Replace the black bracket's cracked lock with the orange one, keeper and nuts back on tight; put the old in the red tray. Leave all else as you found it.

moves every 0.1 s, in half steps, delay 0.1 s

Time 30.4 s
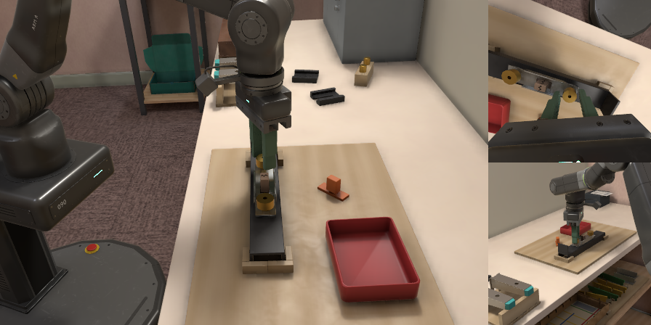C533 R500605412499600500468500595035e429507456

R498498500
hold
hold
hold
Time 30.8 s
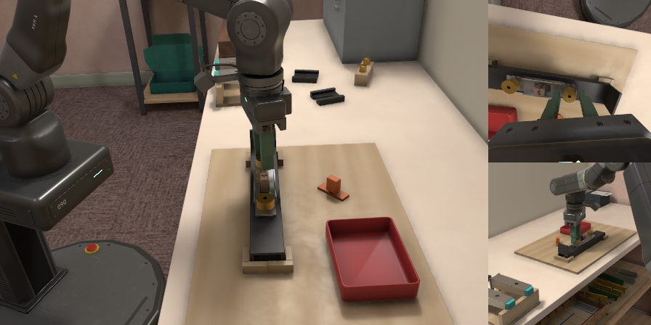C533 R500605412500600500478500598035e429507456

hold
hold
R498500502
hold
hold
hold
R498498500500500500485
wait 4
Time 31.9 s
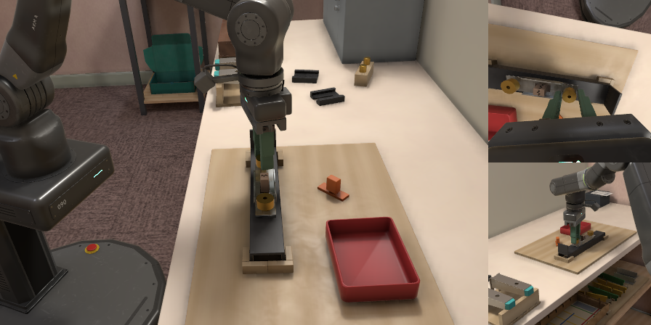C533 R500606412500600500478500597024e429507456

hold
R498498500500486500500
R498498500500460500494
R498498500500432500500
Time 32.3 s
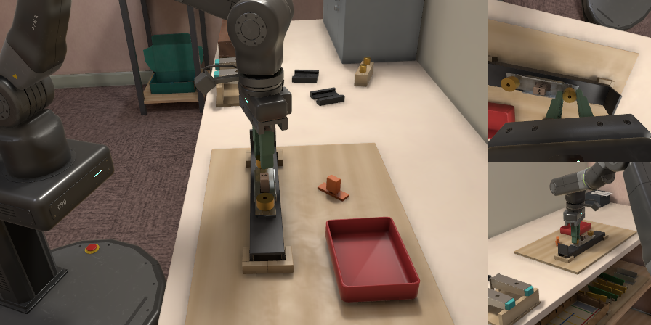C533 R500606412500600500469500595024e429507456

R498498500500408500500
R498498500500394500500
R498498500500390500500
R498498500500390502500
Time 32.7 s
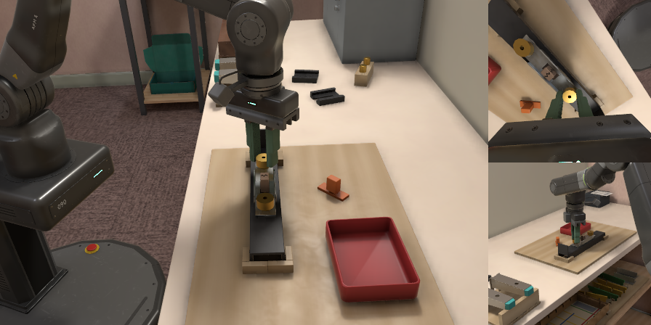C533 R500606413500600500415500552024e429507456

R498498500500392502500
R498498500500392500500
R496498498500390500500
R498498498500390502500
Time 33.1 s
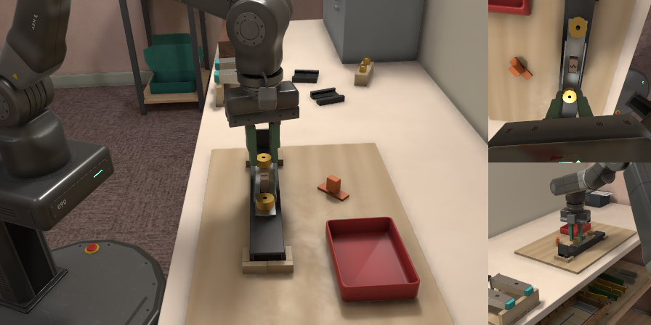C533 R500606413500600500408500462024e428507456

R498498498500390502500
R498498498500390502500
R496498498500390500500
R498498498500390500500
